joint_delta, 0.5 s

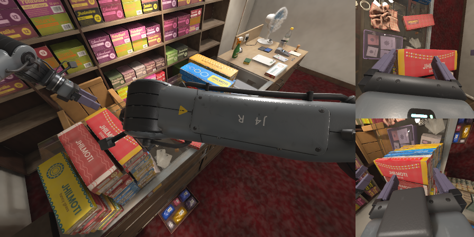R joints 122 -3 -102 92 -53 13 -134, 454 195 396, 25 40 -88, -47 -75 -47, 94. L joints 121 52 -128 57 -72 56 -117, 592 442 389, 19 -56 -80, -65 -69 33, 94. Torso joints 486. Base. Camera 235 14 794, 63 11 -77, 17 -99 0

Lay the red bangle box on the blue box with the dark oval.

R500500500499500500499500 L500498499498500501499500 B475521499
